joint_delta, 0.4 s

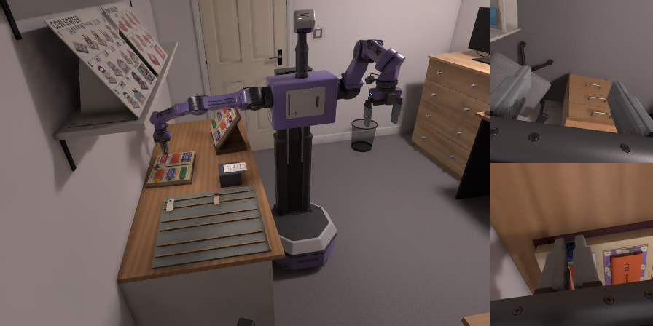R joints 131 86 -98 52 89 -80 -107, -132 -784 45, 0 0 -100, 6 100 0, 12. L joints 144 -4 15 54 30 -109 49, 589 139 410, 0 0 -100, 0 100 0, 94. Torso joints 739. Base. Camera 1563 -453 884, -86 7 -51, 13 99 -8

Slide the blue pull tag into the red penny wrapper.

R503485512512483510504497 B500500500
